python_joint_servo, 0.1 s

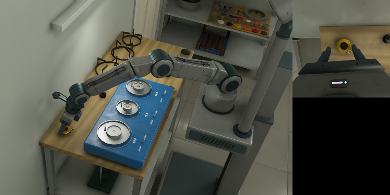R joints -35 64 3 49 -16 52 40, 693 415 54, 32 2 -95, 6 -100 0, 69. Torso joints 538. Base. Camera 143 1412 1246, 15 -74 -66, -95 -29 11
arm.servo_j([-0.608, 1.125, 0.056, 0.850, -0.279, 0.910, 0.706])
arm.gripper.move(0.069)
torso.move(0.538)
base.move(0.000, 0.000, 0.000)

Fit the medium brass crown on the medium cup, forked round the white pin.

arm.servo_j([-0.572, 1.120, 0.095, 0.887, -0.285, 0.868, 0.589])
